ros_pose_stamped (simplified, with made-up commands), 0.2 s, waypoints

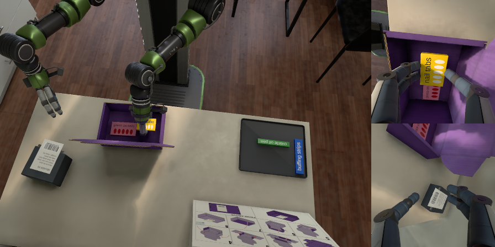R 512 -287 161, 58 40 -71, 59 39 71, 55, tips 0 -36 145, 12 35 147, -12 36 147. L 492 17 74, 0 0 -100, 100 7 0, 45, tips 0 31 145, 12 -31 147, -12 -31 147. Base. Camera 879 193 1034, -39 -3 -92, -12 99 2
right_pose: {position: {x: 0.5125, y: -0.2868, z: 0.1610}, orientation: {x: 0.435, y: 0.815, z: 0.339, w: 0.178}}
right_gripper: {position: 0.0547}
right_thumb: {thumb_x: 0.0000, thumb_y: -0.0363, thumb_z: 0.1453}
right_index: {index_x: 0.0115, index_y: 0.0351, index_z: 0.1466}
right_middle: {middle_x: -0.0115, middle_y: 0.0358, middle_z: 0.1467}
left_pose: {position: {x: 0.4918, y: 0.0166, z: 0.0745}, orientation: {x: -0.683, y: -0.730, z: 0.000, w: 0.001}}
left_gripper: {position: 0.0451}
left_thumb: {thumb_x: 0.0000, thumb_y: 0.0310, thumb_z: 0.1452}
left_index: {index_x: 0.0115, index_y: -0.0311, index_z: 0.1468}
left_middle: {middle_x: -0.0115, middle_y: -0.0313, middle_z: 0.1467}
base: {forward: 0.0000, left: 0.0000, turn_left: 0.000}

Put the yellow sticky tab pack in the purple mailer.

right_pose: {position: {x: 0.5126, y: -0.2869, z: 0.1609}, orientation: {x: 0.435, y: 0.815, z: 0.339, w: 0.178}}
right_gripper: {position: 0.0548}
right_thumb: {thumb_x: 0.0000, thumb_y: -0.0366, thumb_z: 0.1453}
right_index: {index_x: 0.0115, index_y: 0.0353, index_z: 0.1466}
right_middle: {middle_x: -0.0115, middle_y: 0.0357, middle_z: 0.1468}
left_pose: {position: {x: 0.4921, y: 0.0168, z: 0.0368}, orientation: {x: -0.683, y: -0.730, z: 0.000, w: 0.000}}
left_gripper: {position: 0.0302}
left_thumb: {thumb_x: 0.0000, thumb_y: 0.0230, thumb_z: 0.1437}
left_index: {index_x: 0.0115, index_y: -0.0235, index_z: 0.1456}
left_middle: {middle_x: -0.0115, middle_y: -0.0246, middle_z: 0.1457}
